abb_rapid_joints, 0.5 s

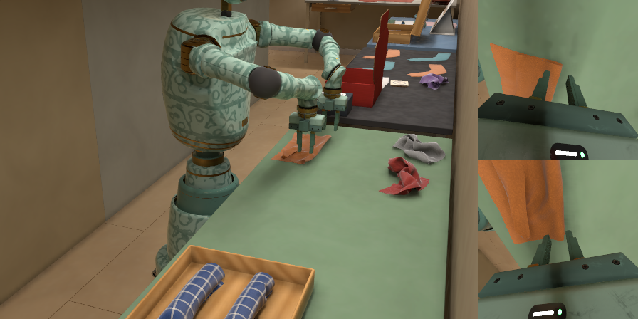R joints 96 33 -106 114 -127 89 -33, 417 -119 850, 0 1 -100, 100 0 0, 30. L joints 93 36 -102 108 107 -92 10, 449 140 851, 0 0 -100, 100 -2 0, 33. Torso joints 287. Base. Camera 803 -1813 1512, -32 87 -38, 94 35 0
T_ROB_R: MoveAbsJ [95.6,33.5,-106.3,114.4,-126.9,88.5,-33.1], vmax, fine, tool0;
T_ROB_R: g_MoveTo 29.8;
T_ROB_L: MoveAbsJ [92.6,35.9,-101.5,108.3,107.3,-92.0,10.2], vmax, fine, tool0;
T_ROB_L: g_MoveTo 33.1;
Set_torso [287.5];
Set_base [0.0,0.0,0.0];

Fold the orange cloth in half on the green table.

T_ROB_R: MoveAbsJ [92.7,32.7,-107.5,112.2,-128.9,86.1,-32.6], vmax, fine, tool0;
T_ROB_L: MoveAbsJ [89.3,35.6,-101.9,107.2,102.9,-89.7,9.4], vmax, fine, tool0;
Set_base [-0.1,0.0,0.0];
